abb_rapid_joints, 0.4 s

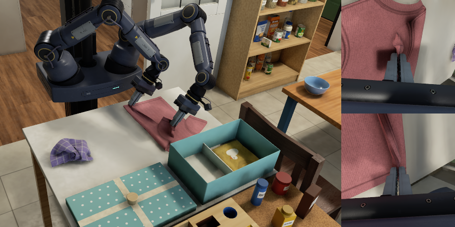R joints -57 70 -3 84 -28 78 72, 327 71 30, 2 -60 -80, 2 -80 60, 3. L joints 22 52 22 79 0 53 -6, 559 150 50, 1 -60 -80, 3 -80 60, 3. Torso joints 463. Base. Camera 1499 -562 945, -66 48 -58, 53 84 10
T_ROB_R: MoveAbsJ [-56.8,69.7,-2.6,84.1,-28.3,78.3,72.4], vmax, fine, tool0;
T_ROB_R: g_MoveTo 3.0;
T_ROB_L: MoveAbsJ [22.2,51.5,22.1,79.3,-0.5,52.8,-6.0], vmax, fine, tool0;
T_ROB_L: g_MoveTo 3.2;
Set_torso [462.6];
Set_base [0.0,0.0,0.0];

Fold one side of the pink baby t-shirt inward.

T_ROB_R: MoveAbsJ [-58.1,74.2,-3.5,79.8,-28.4,83.1,72.5], vmax, fine, tool0;
T_ROB_R: g_MoveTo 0.0;
T_ROB_L: MoveAbsJ [27.4,56.2,24.8,77.9,2.0,52.3,-12.2], vmax, fine, tool0;
T_ROB_L: g_MoveTo 3.5;
Set_base [-0.1,0.0,0.0];
